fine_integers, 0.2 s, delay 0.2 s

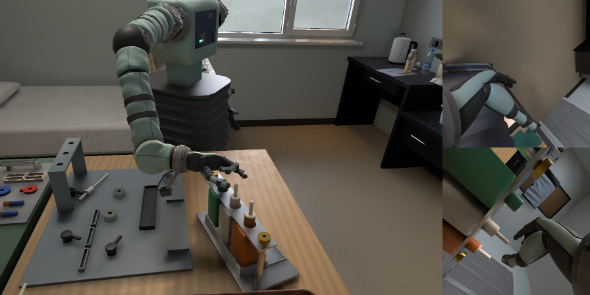R 455 -648 1081, 92 -39 -5, 40 92 3, 25, tips 13 13 104, 13 64 105, 5 37 62. L 146 240 812, 82 -57 -10, -7 -27 96, 81, tips 13 10 103, 18 -89 104, 3 -90 105. Base. Camera 641 -1196 1469, -33 82 -47, 92 40 4
45528,-64839,108061,3516,15917,-2889,2500,1290,1291,10437,1278,6434,10540,524,3668,6150,14556,23964,81151,16469,6042,9145,8060,1270,1031,10332,1783,-8904,10426,345,-8953,10525,0,0,0

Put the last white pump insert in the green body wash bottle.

42361,-64907,108868,3166,17519,-1990,2568,1307,1283,10415,1303,6579,10509,523,3662,6162,14549,23973,81154,16483,6050,9135,8060,1269,1031,10332,1784,-8903,10426,345,-8953,10525,-5,0,3
